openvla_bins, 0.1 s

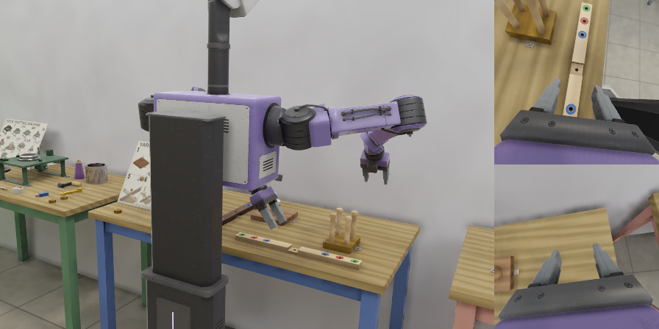R 482 52 1707, 24 70 68, 88 13 -45, 61. L 105 201 1592, 49 87 -11, -50 18 -85, 60. Base. Camera 636, 3 -98 -22

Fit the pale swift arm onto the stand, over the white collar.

128 128 128 128 128 128 165 129 134 128 128 128 128 155 128 128 128
